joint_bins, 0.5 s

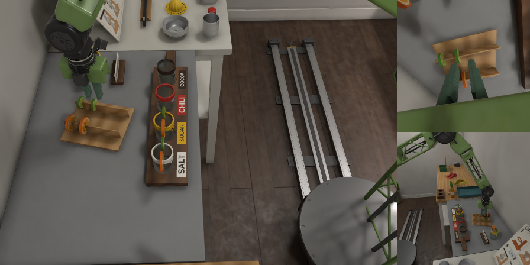R joints 4 59 89 0 33 91, 955 -62 84, -1 0 -100, -100 8 1, 20. Torso joints 816. Base. Camera 618 567 881, 4 -56 -83, -100 -9 1

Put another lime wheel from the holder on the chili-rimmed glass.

129 134 120 129 130 132 49 128 128 128 128
